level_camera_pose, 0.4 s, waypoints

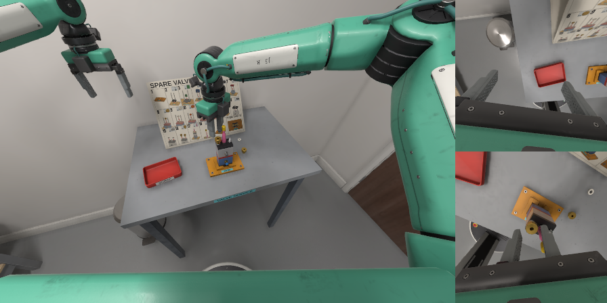R -40 333 423, 0 100 0, 57 0 82, 33. L -384 227 484, 0 100 0, 100 0 1, 110. Camera 528, 0 72 69, 100 0 0
R490583356500600500557500582033 L404557371500600500600500501110

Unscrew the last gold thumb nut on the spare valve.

R490591356500600500557500582033
